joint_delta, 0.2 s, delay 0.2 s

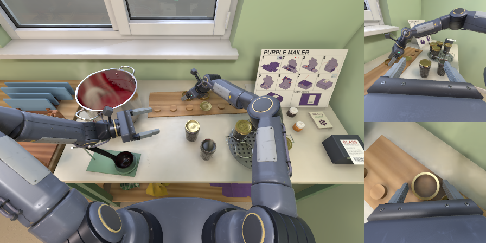R joints 10 85 40 42 134 -37 -32, 752 -38 30, 42 44 -80, 72 -69 0, 86. L joints 37 37 16 121 73 57 20, 436 114 214, 36 -92 -15, -93 -36 0, 96. Torso joints 572. Base. Head 0 54. Camera 47 1 756, 58 0 -82, 0 -100 0

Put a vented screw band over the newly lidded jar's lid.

R501505501496499502497500 B500500500 E501500
